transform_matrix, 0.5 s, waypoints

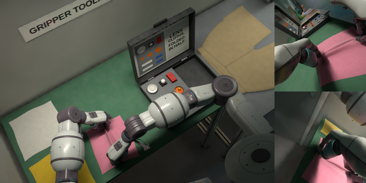R 457 455 19, 0 0 -100, -25 97 0, 0, tips 23 59 151, 30 75 153, 6 56 152. L 648 509 20, -1 0 -100, -25 97 0, 0, tips 22 -64 149, 30 -81 154, 6 -85 153. Base. Camera -17 433 1490, 48 -10 -87, -27 -96 -4
right matrix: -0.969 -0.247 0.005 0.457 -0.247 0.969 0.003 0.455 -0.005 0.002 -1.000 0.019; gripper: 0.000; thumb: 0.023 0.059 0.151; index: 0.030 0.075 0.153; middle: 0.006 0.056 0.152
left matrix: -0.968 -0.252 -0.006 0.648 -0.252 0.968 0.001 0.509 0.005 0.002 -1.000 0.020; gripper: 0.000; thumb: 0.022 -0.064 0.149; index: 0.030 -0.081 0.154; middle: 0.006 -0.085 0.153
base: 0.000 0.000 0.000

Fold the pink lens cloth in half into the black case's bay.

right matrix: -0.969 -0.248 0.003 0.457 -0.248 0.969 0.000 0.455 -0.003 0.000 -1.000 0.031; thumb: 0.025 0.077 0.143; index: 0.029 0.063 0.149; middle: 0.007 0.054 0.151
left matrix: -0.965 -0.261 -0.004 0.648 -0.261 0.965 -0.002 0.509 0.004 -0.001 -1.000 0.032; thumb: 0.023 -0.077 0.144; index: 0.029 -0.069 0.151; middle: 0.006 -0.085 0.152
